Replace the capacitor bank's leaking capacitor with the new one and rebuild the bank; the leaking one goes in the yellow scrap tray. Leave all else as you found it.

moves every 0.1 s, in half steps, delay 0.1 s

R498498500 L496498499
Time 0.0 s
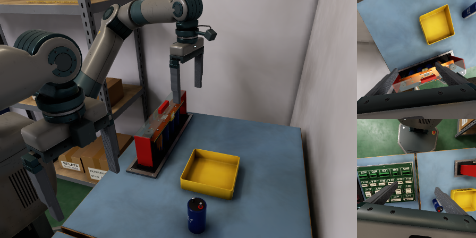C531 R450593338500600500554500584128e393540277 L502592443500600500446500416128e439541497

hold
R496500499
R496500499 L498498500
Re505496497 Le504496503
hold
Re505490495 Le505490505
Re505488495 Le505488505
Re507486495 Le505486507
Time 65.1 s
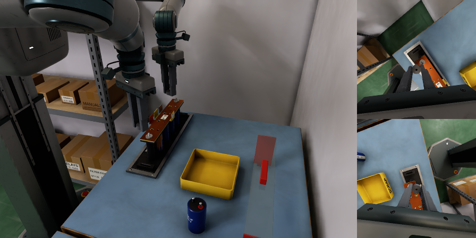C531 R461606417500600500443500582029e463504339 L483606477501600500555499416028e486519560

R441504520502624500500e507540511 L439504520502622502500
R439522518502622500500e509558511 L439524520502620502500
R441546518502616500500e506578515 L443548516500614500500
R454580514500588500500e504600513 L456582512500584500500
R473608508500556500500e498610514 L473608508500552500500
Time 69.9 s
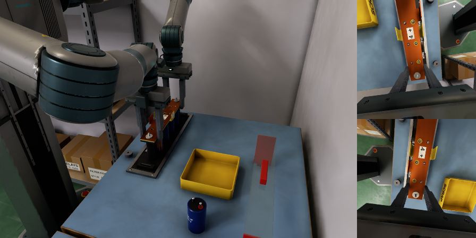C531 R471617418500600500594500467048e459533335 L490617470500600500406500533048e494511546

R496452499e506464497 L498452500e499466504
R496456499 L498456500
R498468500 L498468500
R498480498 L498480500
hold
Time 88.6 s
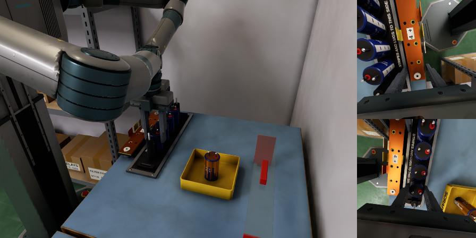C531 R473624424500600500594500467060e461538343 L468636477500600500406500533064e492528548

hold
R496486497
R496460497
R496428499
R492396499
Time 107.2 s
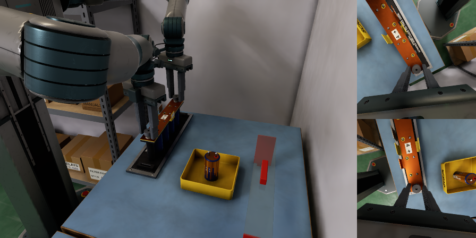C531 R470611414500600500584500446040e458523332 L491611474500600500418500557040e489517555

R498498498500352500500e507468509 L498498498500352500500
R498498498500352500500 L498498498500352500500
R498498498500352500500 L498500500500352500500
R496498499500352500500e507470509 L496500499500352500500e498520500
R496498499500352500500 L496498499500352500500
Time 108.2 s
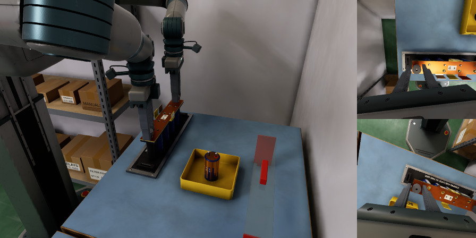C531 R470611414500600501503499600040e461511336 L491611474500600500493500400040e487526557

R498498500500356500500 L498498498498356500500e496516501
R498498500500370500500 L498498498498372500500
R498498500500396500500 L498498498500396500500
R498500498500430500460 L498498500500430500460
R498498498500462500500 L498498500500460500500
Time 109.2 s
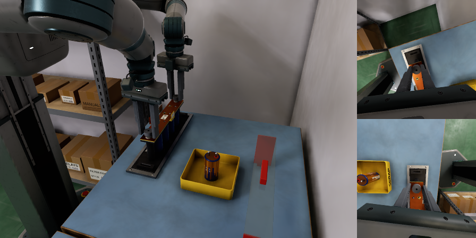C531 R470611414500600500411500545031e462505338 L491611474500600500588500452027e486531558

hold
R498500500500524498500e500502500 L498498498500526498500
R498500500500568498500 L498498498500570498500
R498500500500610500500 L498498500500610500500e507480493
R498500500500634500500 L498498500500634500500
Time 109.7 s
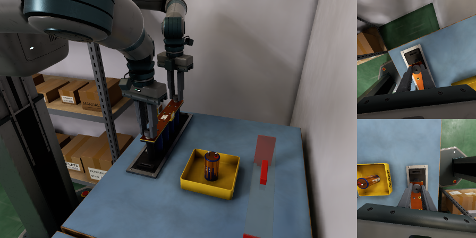C531 R470611414500600500417500556028e462506338 L491611474500600500581500441027e486530558

R498500500500644500500e496526487 L496498499500642500500
R498500498500644500500 L496498499500644500500
R498500498500646500500 L496498499500646500500
R498500498500646500500e497528490 L496498499500646500500e507476495
R498500498500646500500 L496498499500646500500
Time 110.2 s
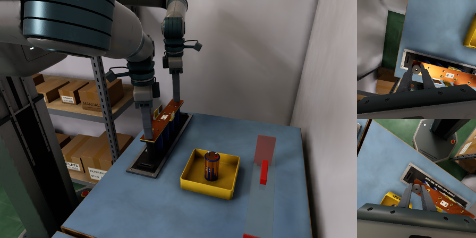C531 R470611414500600500512500599028e461512335 L491611474500600500485500401027e488525557

R498500498500646500500 L496498501500646500500
R498500498500646500500 L496498501500646500500
R498500498500646500500e493530489 L498498502500646500500e505476493
R498500498500644500500 L498498502502644500500
R498500498500646500500 L498498502502644500500
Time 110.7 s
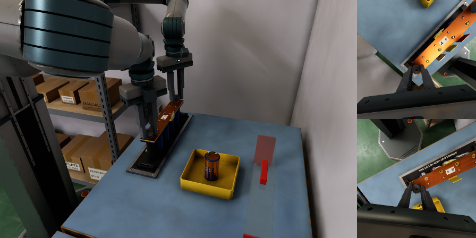C531 R470611414500600500587500549028e460517334 L491611474500600499411500454027e488522556

R496500497500646500500e493532493 L498498502502644500500
R496500497500646500500 L498498502502646500500
R496500497500646500500 L498498502502646500500e507476491
R496500497500646500500e491532491 L500498502502646498500
R496500497500646500500 L500498502502646498500
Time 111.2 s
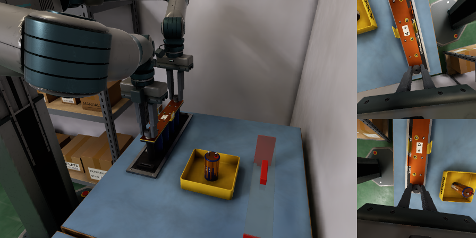C531 R470611414500600500587500450028e459523332 L491611474500600499415500553027e489517555

R496500497500644500500 L500498502502646498500
R496500497502644500500e489534492 L500498502500646498500
R496500497502646500500 L500498502500644498500
R496500497500646500500e491528493 L500498500500644498500e506478489
R496500497500646500500 L500498500500644498500
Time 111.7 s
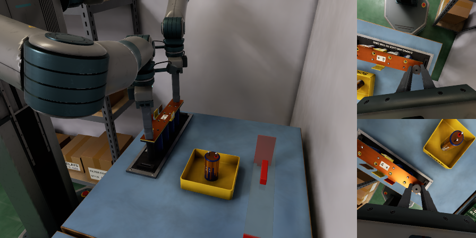C531 R470611414500600500502500400028e457530331 L491611474500600500503500600027e490513553

R496500499500646500500 L500498500500646498500
R496500499500646500500 L500498500500646498500
R496500499502620500500 L500498500500622498500
R496500499502576500500 L500498500500576498500
L500498500500536498500e503490490
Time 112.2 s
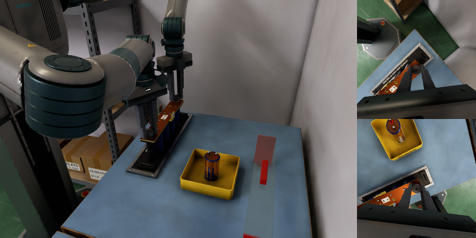C531 R470612414500600500416500446028e455537331 L491611474500600500586500551027e491509552

hold
hold
hold
R496500499500500500512 L498498498500500498512
hold
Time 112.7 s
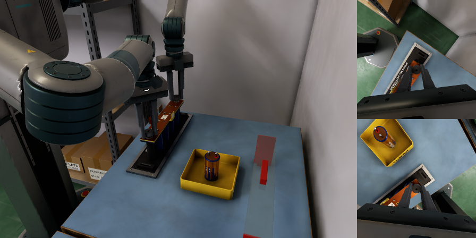C531 R470612414500600500409500460031e454539331 L491611474500600500593500537033e491507551

hold
L498498500
R498498500500492498500 L498498500500492500500
R498498500500458500500e504484499 L498498500500458500500
R498498500500416500500 L498498500500416500500
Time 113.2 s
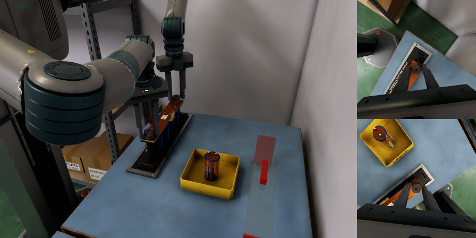C531 R470612414500600500410500457040e454538331 L491611474500600500592500539039e491508551

R498498500500382500500 L498500500500382500500
R498498500500364500500e510464501 L498500500500364500500
R498498500500356500500 L496500499500356500500
R498498500500354500500 L498498500500352500500e499522506
R498498500500352500500 L496498499500352500500
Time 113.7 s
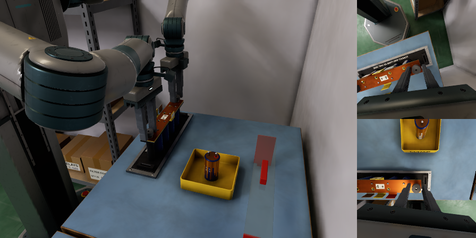C531 R470612414500600500473500404040e456531331 L491612474500600500531500595039e490512553

R498498500500352500500e509464505 L498498500500352500500
R498498498500352500500 L498498500500352500500
R498498500500352500500 L498498500500352500500e498518502
R498498500500352500500 L498498500500352500500
R498498500500352500500e507466505 L496498497500352500500
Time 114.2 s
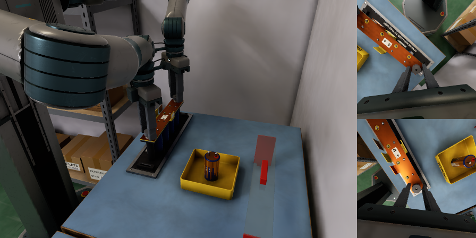C531 R470612414500600500563500422040e458526332 L491611474500600500440500580039e490516554

R498498498500352500500 L496498499500352500500
R498498498500352500500 L498498500500352500500
R498498500500352500500e507468505 L498500500500352500500e495524503
R496498499500352500500 L498498498500352500500
R498498500500352500500 L498498498500352500500
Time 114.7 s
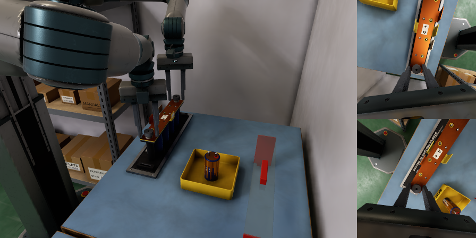C531 R470612414501600500596499527040e460518334 L491612474500600500403500477039e488521556

R496498499500352500500e507470511 L498498498500352500500e498518502
R498498500500352500500 L498498500500352500500
R498498500498352500500 L498498500500352500500
R498498498498352500500 L496498499500352500500
R498498498498352500500e506470513 L496498499500352500500e496522501
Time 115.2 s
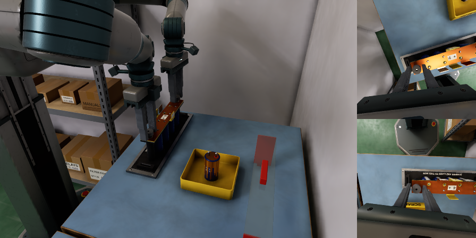C531 R470612414500600500524500597040e461512336 L491611474500600500472500404039e487526557

R498498498500352500500 L498498500500352500500
R498498498500354500500 L498498500500354500500
R496500499500360500500e504474513 L498498500500360500500e496520501
R498498500500384500500 L498498498500382500500
R498498500500412500460 L498498500500412500461
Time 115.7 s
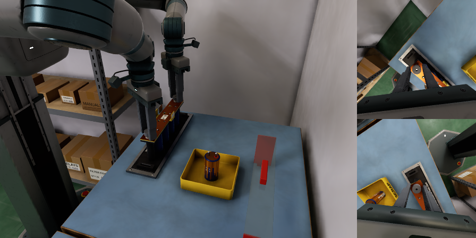C531 R470612414500600500429500570040e462506338 L491611474500600500568500427039e486530558

R498498500500446500500 L498498500500446500500
hold
hold
R498498498500506500500 L498498498500506500500
R498498498500548500500 L498498498500548500500
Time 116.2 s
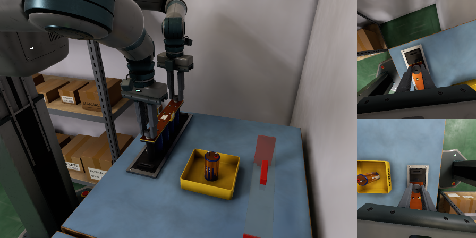C531 R470612414500600500411500545027e462505339 L491611474500600500588500452029e486531558

R498498498500594500500 L498498498500594500500e506482497
R498498500500630500500 L498498498500630500500
R498498500500646500500e496526487 L496498499500646500500
R498498500500650500500 L496498499500650500500
R498498498500652500500 L496498499500652500500
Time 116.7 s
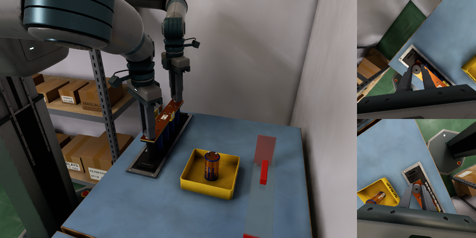C531 R470612414500600500454500589027e462508337 L491611474500600500543500410029e487528557

R498498498500652500500e493528489 L496498499500652500500e507476495
R498498498500652500500 L496498499500652500500
R498498498500652500500 L496498499500650500500
R498498498500652500500e493530489 L496498501500650500500e505480495
R498498498500652500500 L496498501500652500500
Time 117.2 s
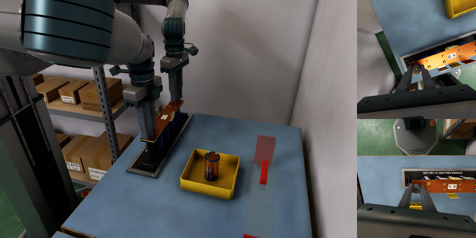C531 R470612414500600500565500576027e460516334 L491611474500600500432500426029e488523556

R498498498500650500500 L498498502500652500500e505478497
R498498498500650500500 L498498502500652500500
R496498497500652500500e491530489 L498498502500652500500e507472493
R496498497500652500500 L498498502500652500500
R496498497502652500500 L498498502500652500500
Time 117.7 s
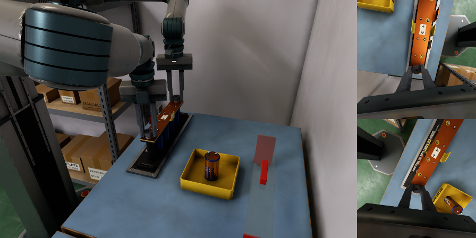C531 R470612414500600500598500479027e459522333 L491612474500600500403500525029e489518555

R496498497502652500500e489532490 L500498502500650500500
R496498497500652500500 L500498502500650500500
R496498497500652500500 L500498502500650498500e508476489
R496498497500652500500 L500498502500652498500
R496498497500652500500 L500498502500652498500
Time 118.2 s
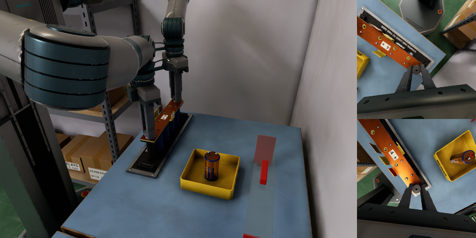C531 R470612414500600500527500404027e457529331 L491612474500600500476500597029e490513553

R496498497500652498500e489536492 L500498500500652498500
R496498499500650498500 L500498500500652498500
R496498499500650498500 L500498500500652498500e506476487
R496498499500652498500 L500498500500652498500
R496498499500644498500e488534496 L500498500500644498500
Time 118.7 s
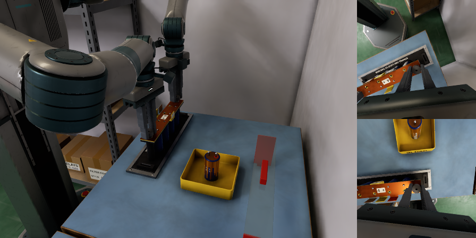C531 R470612414500600500436500423027e455535331 L491612474500600500567500574029e491510552

R496498499500604498500 L500498498500602498500
L500498498500556498500
R496498499500522498500
hold
hold
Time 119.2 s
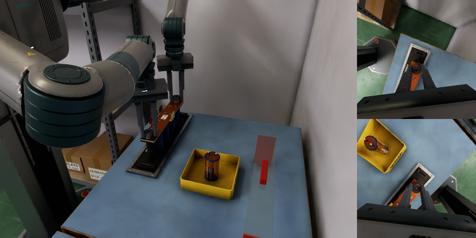C531 R470612414500600500402500481027e454540330 L491612474500600500599500516029e491507550

hold
R496498499500498498513 L498498498500500498511
hold
hold
hold
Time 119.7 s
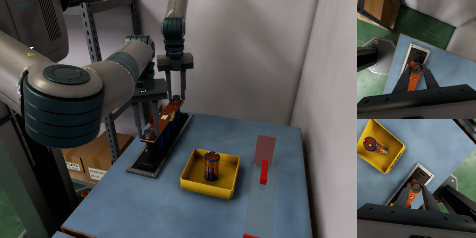C531 R470612414500600500402500481040e454540330 L491612474500600500599500516040e492507550

R498500500500478500500 L498498500498478500500
R498500500500438500500 L498498500498438500500
R498498500500398500500 L498498500500398500500
R498498500500370500500e512464502 L498498502500370500500e501518506
R498498500500356500500 L498498500500356500500
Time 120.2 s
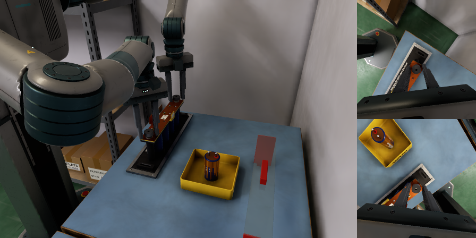C531 R470612414500600500411500455040e454539330 L491612474500600500591500542040e491508551

R498498500500350500500 L498498500500350500500
R498498500500348500500e512458504 L498498500500348500500e497522506
R498498498500348500500 L498498500500346500500
R498498498500346500500 L496500499500346500500
R498498500500346500500 L496498499500346500500e497520506
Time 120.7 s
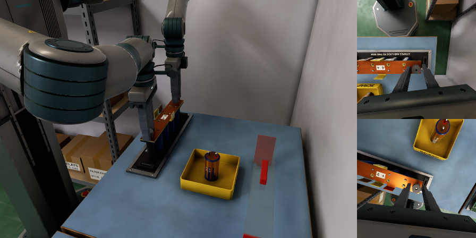C531 R470612414500600500495500400040e457530331 L491612474500600500509500600040e490512553

R498498500500346500500 L496500497500348500500
R498498500500348500500e509464507 L498498500500348500500
R498498500500348500500 L498498500500348500500
R498498500500348500500 L498498500500348500500
R498498500500348500500e507468507 L498498500500348500500
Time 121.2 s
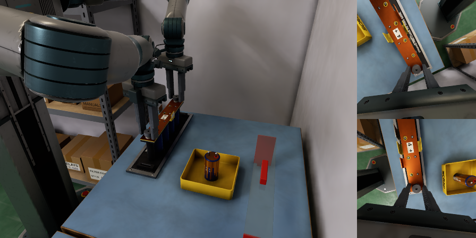C531 R470612414500600500591500459040e459522333 L491612474500600500410500544040e489518555

R498498500500348500500 L498498500500346500500
R498498498500348500500 L498498498500346500500e498518502
R498498498500346500500 L496498499500346500500
R496498497500346500500e507468511 L498498498500348500500
R496498499500346500500 L498498500500348500500
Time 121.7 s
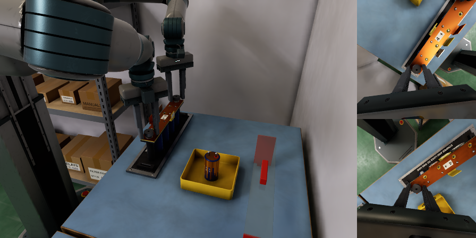C531 R470612414500600500585500553040e460517334 L491612474500600500414500449040e488522556

R496498499500348500500 L498498500500348500500
R498498500500348500500e506468513 L498498500500348500500e496524501
R498498500500348500500 L496500499500348500500
R498498500500348500500 L498498498500346500500e495522503
R498498500500350500500 L498500500500350500500
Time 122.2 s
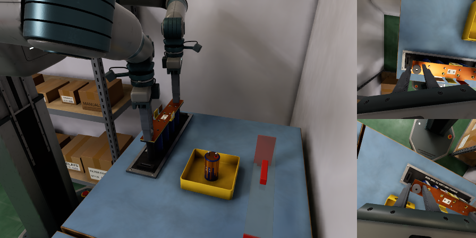C531 R470612414500600500492500600040e461510336 L491612474500600500504500400040e487527557

R498498498498354500500 L498498500500354500500e496520501
R498498498500372500500 L498498500500372500500
R498498498500398498500 L498498500500398500500
R498498498500430500460e503484508 L498498498500430500460
L496498497500462500500
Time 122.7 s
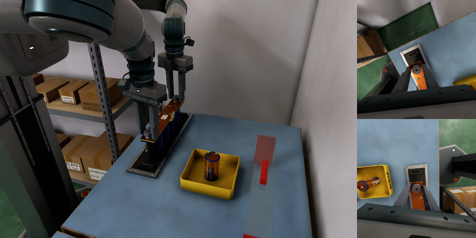C531 R470612414500600500410500545037e462505339 L491612474500600500588500452040e486532558

R498498500500484500500
hold
R498498500500524500500 L498498498500524500500
R498498500500570500500 L498498498500570500500e506484497
R498498500500612500500 L498498498500612500500
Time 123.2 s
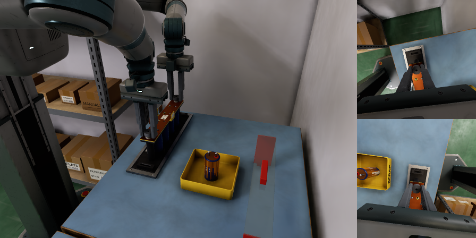C531 R470612414500600500408500540028e462504339 L491612474500600500590500456028e486531558

R498498500500636500500 L496498497500636500500
R498498500500644500500e496526487 L496498497500644500500
R498498500500646500500 L496498499500646500500
R498498500500646500500 L496498499500646500500e507476495
R498498498500648500500 L496498499500646500500
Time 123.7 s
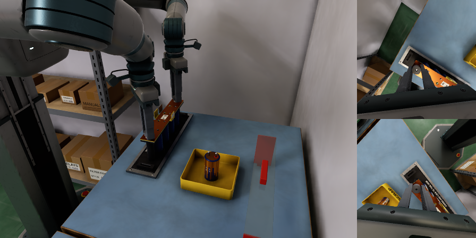C531 R470612414500600500480500598028e461510337 L492612474500600500516500401028e487527557

R498498498500648500500 L496498499500648500500
R498498498500648500500e494530487 L496498501500648500500e505478497
R498498498500648500500 L496498501500648500500
R498498498500648500500 L496498501500648500500
R498498498500648500500e491532489 L496498501500648500500e507474491
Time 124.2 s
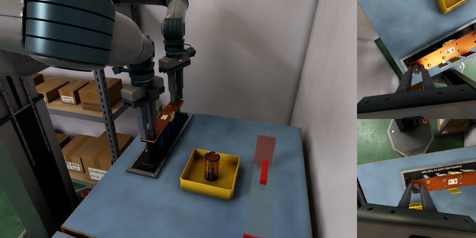C531 R470612414500600500568500573028e461515335 L491612474500600500429500429028e488523556

R498498498500646500500 L498498502502648500500
R498498498500646500500e492528487 L498498502502646500500
R498500498500648498500 L497498504502646500500
R496500497500648498500e491528489 L497498504502646498500
R496500497500648498500 L500498502502648498500
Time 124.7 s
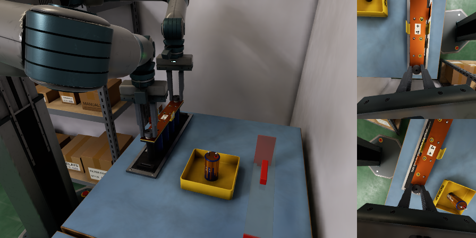C531 R470612414500600500595500467028e459523333 L491612474500600499407500536027e489518555

R496498497500648500500 L500498502500648498500
R496498497500648500500e489536490 L500498502500648498500e507476491
R496500497500646500500 L500498502500646498500
R496500497500646500500 L500498502500646498500
R496500497500646500500e491532495 L500498502500646498500
